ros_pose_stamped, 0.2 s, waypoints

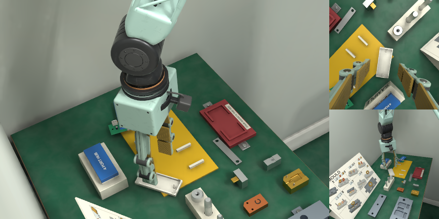R 579 -446 94, 0 0 -100, 79 61 0, 76. Camera 836 198 996, -28 -62 -73, -87 49 -8
pose: {position: {x: 0.5786, y: -0.4459, z: 0.0937}, orientation: {x: 0.441, y: 0.897, z: -0.001, w: 0.000}}
gripper: {position: 0.0758}

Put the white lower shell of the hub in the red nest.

pose: {position: {x: 0.5798, y: -0.4467, z: 0.0815}, orientation: {x: 0.441, y: 0.897, z: 0.000, w: 0.000}}
gripper: {position: 0.0689}
